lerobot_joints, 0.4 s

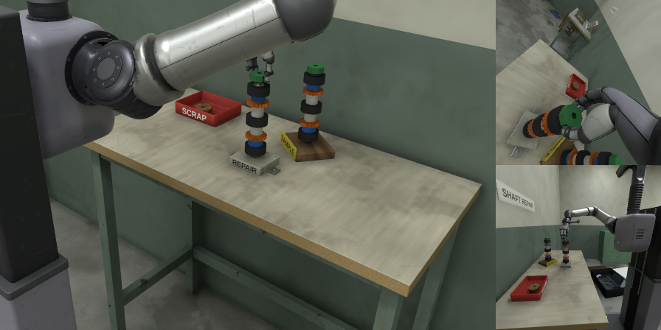R joints 145 55 37 109 -39 -49 -44, 456 -130 1021, 0 0 -100, 35 94 0, 33, tips 12 15 104, 21 61 105, 6 60 105, -8 36 47. Torso joints 741. Base. Camera -429 -761 1396, 70 52 -48, 61 -79 4
{"j1.pos": 145.4, "j2.pos": 54.9, "j3.pos": 36.8, "j4.pos": 109.2, "j5.pos": -38.9, "j6.pos": -48.8, "j7.pos": -44.1, "grip.pos": 41, "thumb_x.pos": 12.0, "thumb_y.pos": 14.7, "thumb_z.pos": 104.4, "index_x.pos": 20.7, "index_y.pos": 60.8, "index_z.pos": 105.5, "middle_x.pos": 5.6, "middle_y.pos": 60.3, "middle_z.pos": 104.7, "ring_x.pos": -8.4, "ring_y.pos": 35.8, "ring_z.pos": 47.2, "t1.pos": 741.4, "forward.pos": 0.0, "left.pos": 0.0, "turn_left.pos": 0.0}

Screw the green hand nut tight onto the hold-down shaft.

{"j1.pos": 164.4, "j2.pos": 40.5, "j3.pos": 15.7, "j4.pos": 122.1, "j5.pos": -50.5, "j6.pos": -25.4, "j7.pos": 0.9, "grip.pos": 23, "thumb_x.pos": 15.0, "thumb_y.pos": 26.9, "thumb_z.pos": 102.8, "index_x.pos": 18.8, "index_y.pos": 55.1, "index_z.pos": 104.4, "middle_x.pos": 5.6, "middle_y.pos": 56.3, "middle_z.pos": 103.7, "ring_x.pos": -8.3, "ring_y.pos": 35.9, "ring_z.pos": 47.2, "t1.pos": 741.2, "forward.pos": -0.1, "left.pos": 0.2, "turn_left.pos": 0.0}
